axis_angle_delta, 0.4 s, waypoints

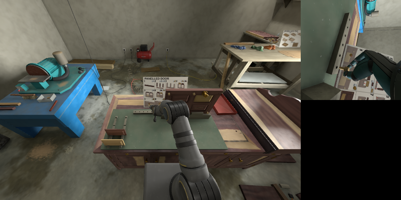R 637 111 75, 48 -43 -76, 67 75 -1, 4, tips 13 27 104, 13 49 106, 5 38 53. Base. Head 0 45. Camera 21 159 806, 71 0 -71, 0 -100 0

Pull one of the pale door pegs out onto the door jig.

position: 0.0 -0.1 -2.0; gripper: 0.0; thumb: 0.1 0.9 -0.3; index: 0.2 -0.8 -0.2; middle: 0.0 0.0 0.0
base: 0.0 -0.1 0.1
head: -0.2 -0.1
